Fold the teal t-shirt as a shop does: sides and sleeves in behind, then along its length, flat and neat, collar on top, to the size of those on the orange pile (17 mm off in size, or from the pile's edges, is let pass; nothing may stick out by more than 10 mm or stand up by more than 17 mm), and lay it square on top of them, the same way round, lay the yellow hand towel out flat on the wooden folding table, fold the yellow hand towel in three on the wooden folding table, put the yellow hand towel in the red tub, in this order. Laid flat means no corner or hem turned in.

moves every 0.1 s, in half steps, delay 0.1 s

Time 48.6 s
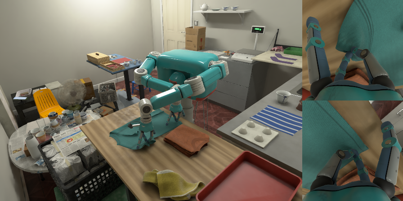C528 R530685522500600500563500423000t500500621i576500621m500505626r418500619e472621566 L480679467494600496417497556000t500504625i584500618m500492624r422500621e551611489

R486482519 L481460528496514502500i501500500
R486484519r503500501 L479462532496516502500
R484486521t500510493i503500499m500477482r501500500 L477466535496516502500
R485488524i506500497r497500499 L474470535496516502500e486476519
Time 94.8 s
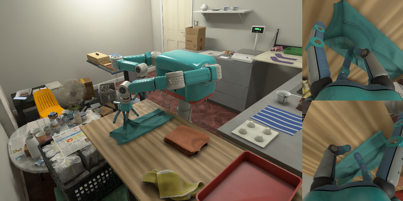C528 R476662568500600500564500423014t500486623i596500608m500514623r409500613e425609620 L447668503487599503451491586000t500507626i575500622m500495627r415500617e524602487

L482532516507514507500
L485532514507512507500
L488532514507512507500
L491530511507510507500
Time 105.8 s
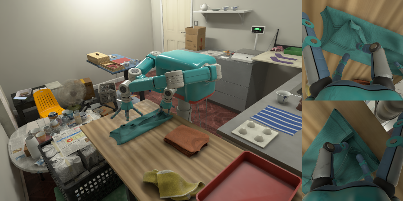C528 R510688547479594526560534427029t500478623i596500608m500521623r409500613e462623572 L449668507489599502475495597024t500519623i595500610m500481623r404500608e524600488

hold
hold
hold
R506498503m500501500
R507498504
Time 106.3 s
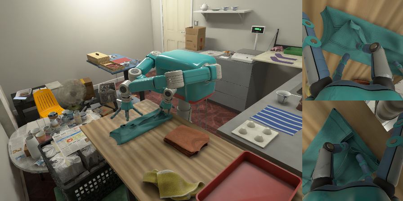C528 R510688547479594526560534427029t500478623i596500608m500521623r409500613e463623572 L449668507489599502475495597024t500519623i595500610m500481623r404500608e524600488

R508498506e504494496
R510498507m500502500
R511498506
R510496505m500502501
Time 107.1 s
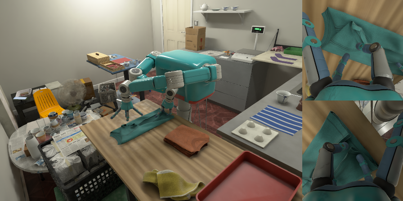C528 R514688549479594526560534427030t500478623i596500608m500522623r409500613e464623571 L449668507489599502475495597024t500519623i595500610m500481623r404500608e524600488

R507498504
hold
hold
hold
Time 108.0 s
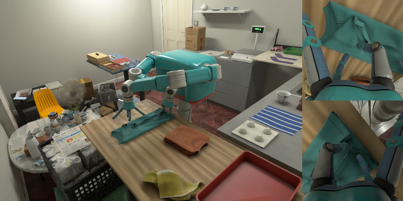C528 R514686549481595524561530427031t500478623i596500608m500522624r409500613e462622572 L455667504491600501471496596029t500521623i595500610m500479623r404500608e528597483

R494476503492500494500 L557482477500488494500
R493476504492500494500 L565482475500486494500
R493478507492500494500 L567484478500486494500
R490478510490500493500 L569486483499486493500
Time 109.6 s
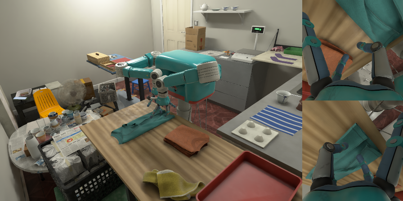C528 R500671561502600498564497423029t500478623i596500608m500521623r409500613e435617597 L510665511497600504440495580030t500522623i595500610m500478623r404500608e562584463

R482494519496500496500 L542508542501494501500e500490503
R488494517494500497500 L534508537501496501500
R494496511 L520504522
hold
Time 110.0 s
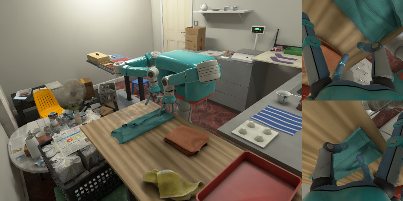C528 R497671564504600494564493423029t500478623i596500608m500521623r409500613e432617604 L517667518496600505437493577030t500522623i595500610m500478623r404500608e561583464

R500498500
L501498501
hold
L500498500t500505500m500495500
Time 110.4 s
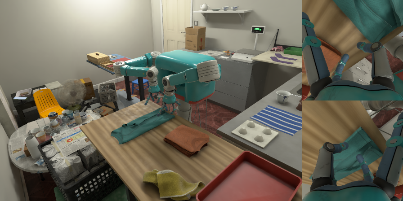C528 R497671564504600494564493423029t500478623i596500608m500521623r409500613e432617604 L517667518496600505437493577030t500522623i595500610m500478623r404500608e561583464

L486498491500496500500
L472498482499492499500
L461498476499490499500
L453496473499488499500
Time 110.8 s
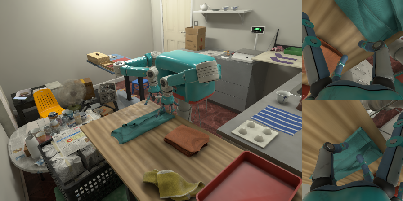C528 R497671564504600494564493423029t500478623i596500608m500521623r409500613e432617604 L512667514496600504433494574039t500526623i595500610m500474623r404500608e560584464

L446496474497484497500
L440498474497484497500
L436498478497484497500e461504517
L433498481496482498500
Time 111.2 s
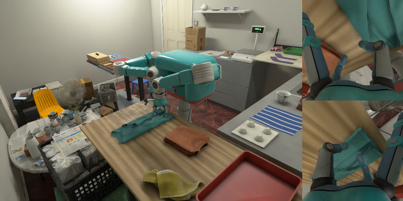C528 R497671564504600494564493423029t500478623i596500608m500521623r409500613e432617604 L499667509498600503425497566040t500526623i595500610m500474623r404500608e553585466

L433498486496482498500
L434500493496482498500
L431500499497482500500
L429502503499484501500
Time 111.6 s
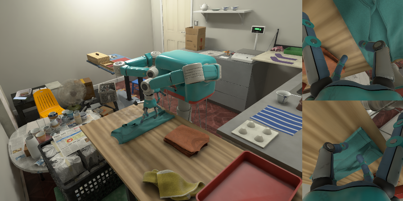C528 R497671564504600494564493423029t500478623i596500608m500521623r409500613e432617604 L484667507500600500417500555040t500527623i595500610m500474623r404500608e543588472

L430508508497484503500
L430510510497484503500
L432512515500484503500
L436514519500486503500
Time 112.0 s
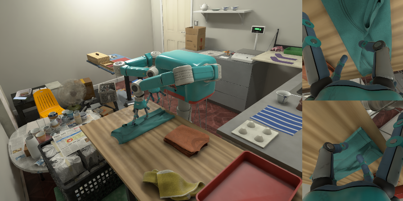C528 R497671564504600494564493423029t500478623i596500608m500521623r409500613e432617604 L470669508499600499411500546040t500527623i595500610m500474623r404500608e535592478

L441514519497488503500
L446512521497490503500
L454512521499490501500
L465510519500492503500
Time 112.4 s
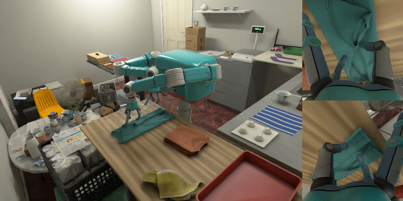C528 R497671564504600494564493423029t500478623i596500608m500521623r409500613e432617604 L456674513498600498407499537040t500527623i595500610m500474623r404500608e523599490

L480504511
L493500504499498501500
L501498501
hold
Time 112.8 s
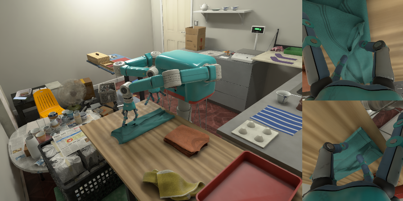C528 R497671564504600494564493423029t500478623i596500608m500521623r409500613e432617604 L454675514498600498406498535040t500527623i595500610m500474623r404500608e521601492

Lt500497500i501500499m500504500
L500496497501506501500t500489500m500512500
L499498496501512501500
L500500494501518501500t500495500m500504499
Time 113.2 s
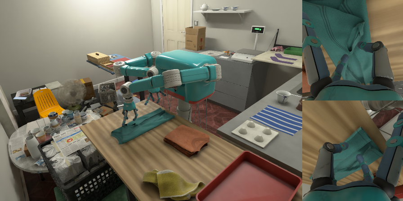C528 R497671564504600494564493423029t500478623i596500608m500521623r409500613e432617604 L453674514497600498407498538028t500521623i595500610m500479623r404500608e521600492

L500500494503520500500t500492497i500500499m500513495r501500501
L499502493503522500500t500498500i502500498m500503500r500500499
L499502493501524501500t500494497i501500499m500509496r501500501
L499504493501526501500t500488493i499500500m500518489r503500502
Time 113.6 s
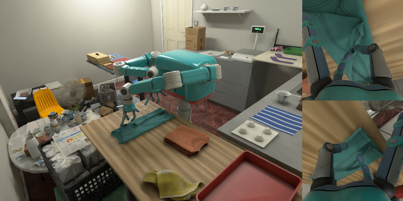C528 R497671564504600494564493423029t500478623i596500608m500521623r409500613e432617604 L453675512496600500414497551012t500514622i593500611m500488622r405500609e522602491

L497506491503528500500t500499500i503500497m500501500r499500499
L497506491503530500500t500496499i501500499m500507497r501500500
L497506491503530503500t500506505i505500496m500490507r497500497
L497508491503530503500t500501501i504500497m500499501r499500499
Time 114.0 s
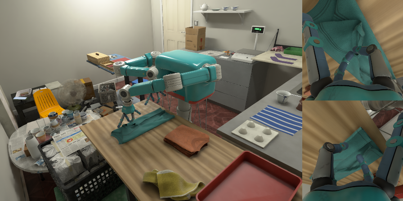C528 R497671564504600494564493423029t500478623i596500608m500521623r409500613e432617604 L452677510496600503427495568000t500509620i592500613m500495618r406500610e522605490

L497508491504532502500t500505503m500491505r498500498
L499510493503532500500i503500498
L499512493503532500500
L499510493503532503500
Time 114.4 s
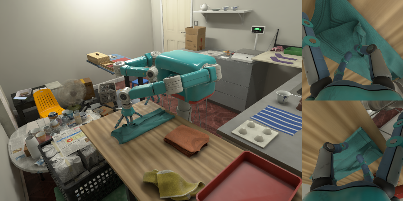C528 R497671564504600494564493423029t500478623i596500608m500521623r409500613e432617604 L452680508496600506445493583012t500513623i596500609m500488623r405500609e523608489

L499510493503530503500m500499500
L500510492503526500500
L500512494503522500500r500500501
L499514496504520502500i502500498
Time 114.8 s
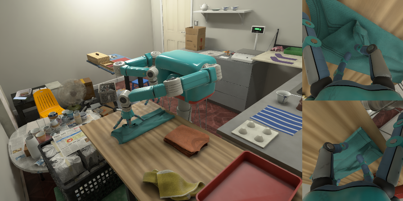C528 R497671564504600494564493423029t500478623i596500608m500521623r409500613e432617604 L451683506497599510466490593014t500514623i595500610m500487623r404500608e522612489

L499514496504520502500r500500501
L500512494504518502500
L500510497504514502500
L500508497501512501500r499500499
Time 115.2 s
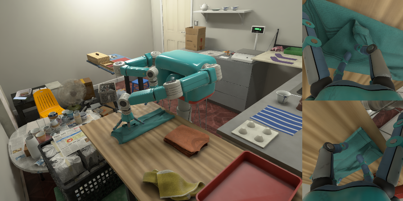C528 R497671564504600494564493423029t500478623i596500608m500521623r409500613e432617604 L451686505497599513477487597014t500514623i595500610m500487623r405500609e522615489

L500506497501512501500
L500504500
L501500501500502500500
hold
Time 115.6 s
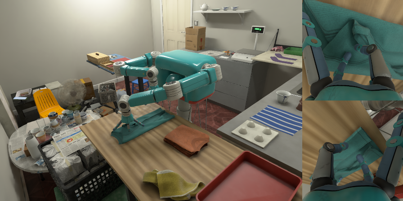C528 R497671564504600494564493423029t500478623i596500608m500521623r409500613e432617604 L450688505498599514484486598014t500514623i595500610m500487623r405500610e522617490

hold
L500498500
L500500500
L501502501
hold
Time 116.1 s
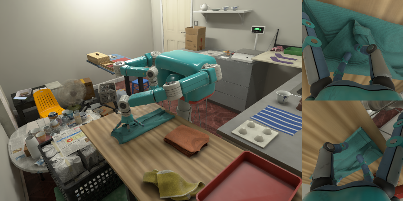C528 R497671564504600494564493423029t500478623i596500608m500521623r409500613e432617604 L450688505498599514484486598014t500514623i595500610m500487623r405500610e522617490

hold
L501498501
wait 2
L501500504497500500500t500504500m500496500
L501502507494500500500t500513500m500487500
L501500510494500500500t500520500m500479500
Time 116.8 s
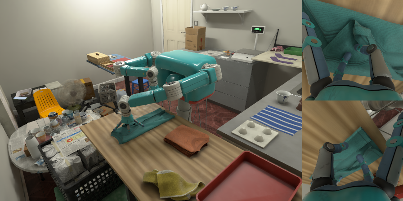C528 R497671564504600494564493423029t500478623i596500608m500521623r409500613e432617604 L450689505498599513484487598017t500516623i595500610m500485623r405500610e522618491

L500498508496500498500t500525500m500471500
L501498507496500498500m500471499
L501498507496500498500m500475498
L500498506497500500500m500481498
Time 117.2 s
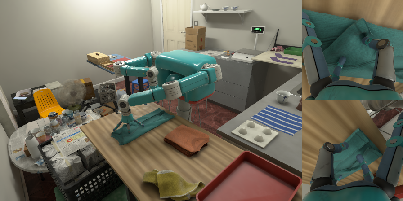C528 R497671564504600494564493423029t500478623i596500608m500521623r409500613e432617604 L450689507499600510484490598062t500539623i595500610m500463623r405500610e521617492

L500498506497500500500
L500498508497500500500t500499500i501500499m500496500
L500498508497500500500t500494499m500512501r500500499
L500498508t500487498i498500502m500524500r502500502
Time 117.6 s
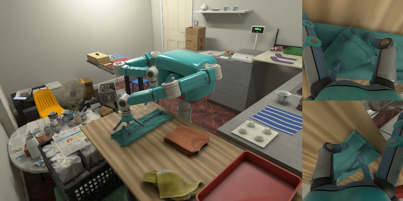C528 R497671564504600494564493423029t500478623i596500608m500521623r409500613e432617604 L450689508499600507484493598082t500542623i595500610m500447621r405500610e520617493

L500498508t500482496i496500503m500533496r504500504
L501498510i494500505m500524496r505500504
L500496508497500500500t500491499i494500505m500513498r506500504
L500496508i495500504m500503501r505500504
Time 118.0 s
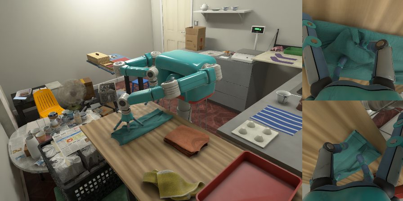C528 R497671564504600494564493423029t500478623i596500608m500521623r409500613e432617604 L450690510499600507484493598035t500525620i590500614m500476619r410500614e519617494

L501496507t500499502m500498503r505500504
L501498507i499500501
L500496506i501500499m500498502r499500499
L500496508t500500501i503500498r496500497
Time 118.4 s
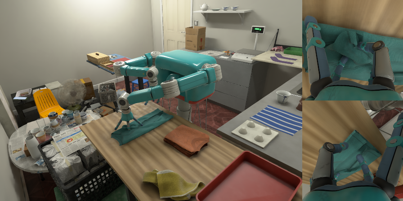C528 R497671564504600494564493423029t500478623i596500608m500521623r409500613e432617604 L450690511499600505484495599033t500523621i587500616m500476621r415500617e519616495

L500496508497500500500i504500497m500499501r495500496
Li506500496
L500498503500500500500i505500496
L501498501i504500497r498500498
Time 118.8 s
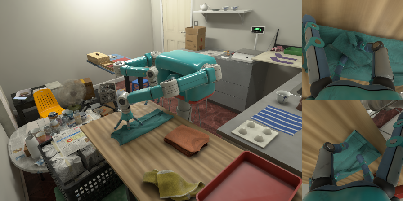C528 R497671564504600494564493423029t500478623i596500608m500521623r409500613e432617604 L449689512499600504484496599035t500523622i589500614m500474623r411500614e519616496

Lr497500498
Lt500500501i502500498r497500498
Li502500498m500499500r497500498
L501496501
L501488501m500500501r498500498
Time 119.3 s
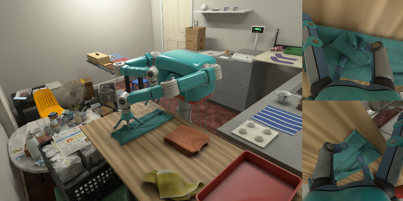C528 R497671564504600494564493423029t500478623i596500608m500521623r409500613e432617604 L449690512499600505483495599036t500523623i592500612m500474623r407500612e519616496

L501476501m500501500
L503468500497500500500m500501500
L503464500t500499500
L506462500t500509500i503500497m500494500r497500497
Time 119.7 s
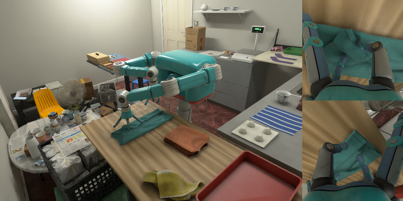C528 R497671564504600494564493423029t500478623i596500608m500521623r409500613e432617604 L449686512499600504484496599036t500523623i592500612m500474623r408500612e519614495

L508458500t500518500m500486500
L511456500497500500500t500519500m500484500r495500495
L516454499r494500495
L518454499e510462485
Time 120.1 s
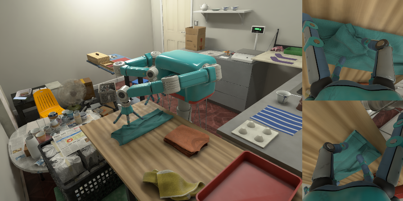C528 R497671564504600494564493423029t500478623i596500608m500521623r409500613e432617604 L451676512499600502484498599064t500539623i592500613m500462623r408500612e521606492

L521456499499500499500r497500497
L524458499497500500500
L526460498r499500499
L527464497r498500498
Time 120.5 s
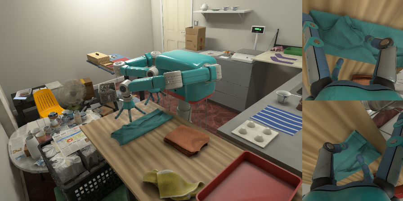C528 R497671564504600494564493423029t500478623i596500608m500521623r409500613e432617604 L455668511499600501484499599071t500542623i591500613m500458623r406500611e524599488

L526468498499500499500r498500498
L524472499r497500497
L520478501
L511486500
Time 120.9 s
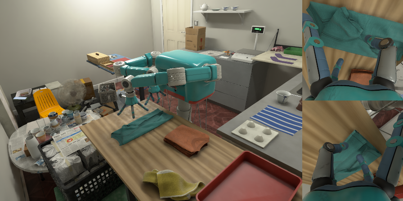C528 R497671564504600494564493423029t500478623i596500608m500521623r409500613e432617604 L460662511500600500484500599071t500542623i591500613m500458623r406500611e528594484

hold
hold
hold
R483492497t500504500m500495500r495500495 L504498493501498501500t500496500i505500496m500504500r498500498
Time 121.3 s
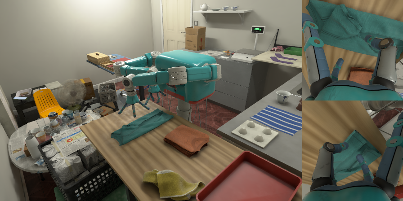C528 R497671564504600494564493423029t500478623i596500608m500521623r409500613e432617604 L461661511500600500484500599071t500542623i591500613m500458623r406500611e528594484

R463486493499500499500t500505500m500494500 L508500482503494503500t500488500m500512500
R449484490496500498500 L507500475503492503500t500488500
R444484487496500498500t500505500m500495499 L505502473506492503500t500488500m500512500
R437484485496500498500t500503499m500495498 L505502470507490504500t500487500m500512500r497500497
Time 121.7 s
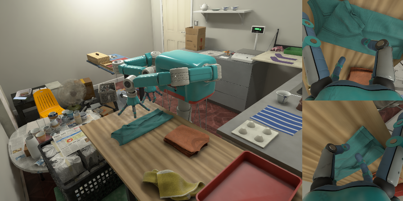C528 R488668562505600493564491423020t500483623i596500608m500516624r408500612e429616609 L462661506498600502480498598052t500532623i595500609m500467623r407500611e530594481

R431486482494500500500t500508496i498500502m500487494r498500498 L505504470507488504500t500488500m500512500
R427486478493500498500t500501499i499500500m500497499r496500496 L504504469507488504500t500487500m500512500
R427488475494500497500t500505498i498500501m500493497r497500498 L501504469507488504500t500494500m500512500
R427490469493500498500t500507497i496500503m500491495r500500499 L498506469507486504500t500494500m500506500
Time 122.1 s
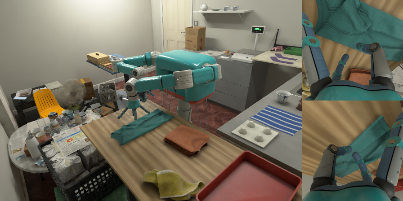C528 R471666556507599488563486424007t500488621i594500611m500509620r408500612e425614622 L462663499494599508470491595022t500516624i596500609m500481624r407500611e535597476

R431492464493500498500t500497502i502500498m500503502r496500496 L497508470507486504500t500499499
R434492458493500498500t500496503i502500498m500508504 L495510472508486506500t500494498m500506497r497500498
R439494453493500498500i504500497 L492510474508486506500t500499500m500501500r497500497
R447496446493500498500 L491510476508486506500t500496499m500506498
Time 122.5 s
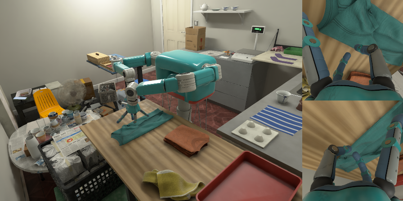C528 R458664548509598484563482425009t500487622i591500613m500510622r405500609e424614624 L461665493490599513462484591013t500513622i596500609m500486622r406500611e537599473

R451498442493500498500 L488512476508486506500t500495497i497500502m500509496r501500501
R455502438490500498500i503500497 L487512480507486507500t500501501i500500499m500500501r499500499
R458508435490500498500i503500497 L485514484505488506500t500503501r499500499
R460512436490500498500 L479514487505490506500t500504502i502500498
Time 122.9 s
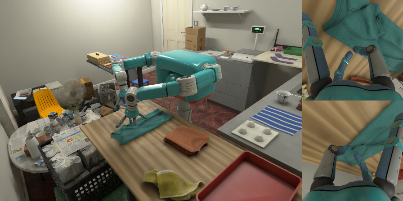C528 R447665535511597478563476426014t500486623i593500611m500514623r404500608e426616619 L458668488484597517454477586007t500511622i593500612m500491621r405500609e538603472

R461516438490500498500i502500498e514512462 L476516492505490506500i502500498m500497501r497500497
R464520438490500498500e517514460 L473516495505490506500r498500498
R468522439490500498500e520518454 L473516498503490506500i504500496
R471524442492500500500i502500498e523518454 L473516498503490506500
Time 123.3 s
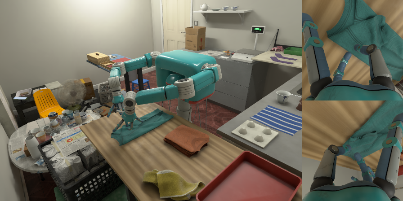C528 R439669520513595472563470428014t500486623i592500612m500514623r404500608e429619610 L452672486479596519448472581013t500513623i592500613m500487623r406500611e536607473

R474524445493500498500i504500496 L473516500504492504500
R478522447493500498500 L473514503504492504500r498500498
R482522451493500498500 L474514505503492506500
R486518458494500500500 L477512505501494504500
